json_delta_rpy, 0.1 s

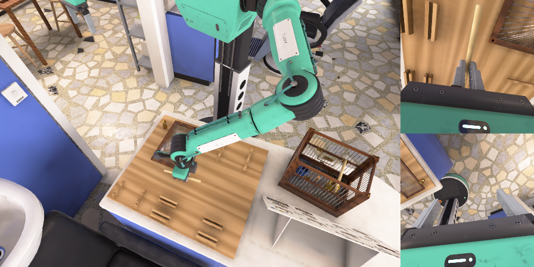R 475 -349 468, 0 0 -100, 0 -100 0, 110. L 594 283 118, 0 0 -100, -93 -36 0, 9. Base. Camera 840 585 930, -44 -39 -81, -65 76 -2

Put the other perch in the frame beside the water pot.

{"left": {"position": {"x": -15.6, "y": 14.6, "z": 9.3}, "rotation": {"roll": 0.0, "pitch": -0.2, "yaw": 2.3}, "grip": 0.00}}
